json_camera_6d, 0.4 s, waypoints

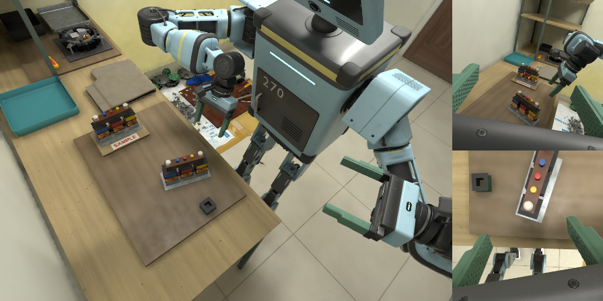R -54 -81 846, -30 76 57, -79 -54 30, 90. L 212 63 480, -86 -42 28, 51 -66 55, 110. Base. Camera 1709, 10 -58 -81
{"right": {"position": [-0.054, -0.081, 0.846], "rotation": [-0.531, 0.361, -0.766, -0.791, -0.535, 0.296], "gripper": 0.090}, "left": {"position": [0.212, 0.063, 0.480], "rotation": [0.046, -0.619, -0.784, 0.508, -0.662, 0.551], "gripper": 0.110}, "base": [0.000, 0.000, 0.000]}

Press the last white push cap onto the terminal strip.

{"right": {"position": [-0.048, -0.094, 0.841], "rotation": [-0.533, 0.365, -0.763, -0.790, -0.537, 0.296], "gripper": 0.090}, "left": {"position": [0.211, 0.063, 0.480], "rotation": [0.045, -0.619, -0.784, 0.508, -0.662, 0.552], "gripper": 0.110}, "base": [0.000, 0.000, 0.000]}
